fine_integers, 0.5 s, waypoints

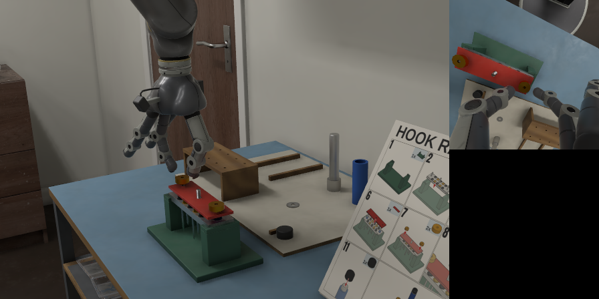R 496 -105 146, -1 0 -100, -27 96 0, 35, tips 0 -30 176, 30 122 160, 0 28 178, -30 125 157. Base. Camera -24 -1138 540, 49 82 -31, 85 -53 -5
49612,-10504,14630,4225,-31077,-12,3544,0,-3049,17559,3034,12192,15952,0,2825,17813,-3034,12454,15677,0,0,0

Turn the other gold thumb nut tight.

49303,-10521,12736,4131,-31099,-7,3563,0,-3059,17551,3034,12490,15666,0,2790,17763,-3034,12464,15726,0,-5,0
